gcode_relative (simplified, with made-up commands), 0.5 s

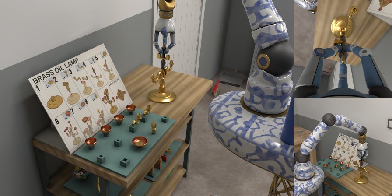R 555 -121 238, 2 0 -100, 100 -2 2, 9, tips 0 -12 146, 10 6 147, -12 7 146. Base. Camera -131 945 712, 51 -70 -49, -80 -59 1

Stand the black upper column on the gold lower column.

G91 G1 X0.7 Y-0.3 Z-11.3 A0.0 B0.0 C0.0 S0.0
